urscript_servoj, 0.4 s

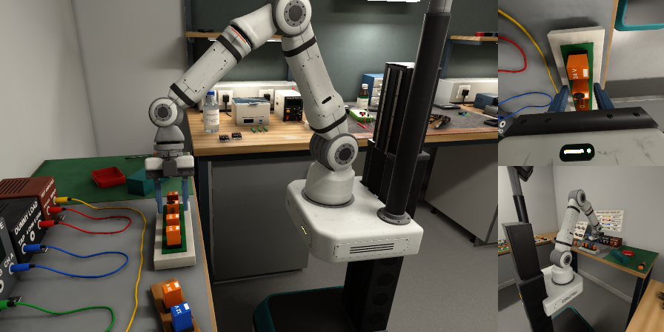R joints -10 21 111 26 48 80, 529 155 67, -1 33 -95, -100 -4 0, 48. Torso joints 425. Base. Camera 478 882 481, -17 -90 -39, -98 17 2
servoj([-0.1715, 0.3727, 1.9447, 0.4536, 0.8313, 1.3881])
rq_move(144)
set_torso([0.425])
set_base([0.000, 0.000, 0.0000])

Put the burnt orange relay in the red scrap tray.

servoj([-0.1707, 0.3750, 1.9463, 0.4559, 0.8268, 1.3842])
rq_move(237)
